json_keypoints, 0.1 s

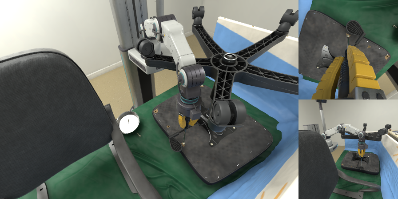R 613 -205 1005, 6 -2 -100, -76 -65 -3, 16. Camera 837 -494 1549, -59 33 -74, 56 82 -9
{"arm": {"points": [606.1, -202.5, 1124.5, 626.9, -193.5, 1005.3, 599.4, -216.8, 1004.2]}}

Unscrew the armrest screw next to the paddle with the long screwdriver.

{"arm": {"points": [606.2, -201.7, 1124.2, 624.7, -201.7, 1005.1, 601.1, -207.3, 1003.9]}}
